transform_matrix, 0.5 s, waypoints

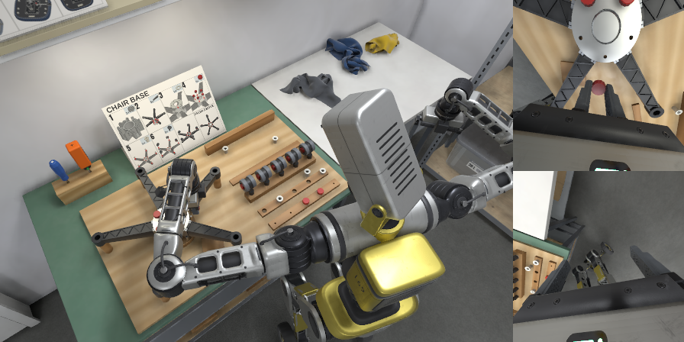R 300 -380 257, 0 0 -100, -57 -82 0, 110. L 351 426 159, 0 -1 -100, 97 -24 0, 24. Base. Camera -231 401 1124, 55 -18 -81, -31 -95 -1
right matrix: 0.819 -0.574 -0.001 0.300 -0.574 -0.819 0.002 -0.380 -0.002 -0.001 -1.000 0.257; gripper: 0.110
left matrix: 0.238 0.971 -0.001 0.351 0.971 -0.238 -0.006 0.426 -0.006 0.000 -1.000 0.159; gripper: 0.024
base: 0.000 0.000 0.000

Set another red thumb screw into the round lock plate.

left matrix: -0.519 0.855 -0.001 0.331 0.855 0.519 -0.001 0.482 -0.001 -0.002 -1.000 0.152; gripper: 0.019
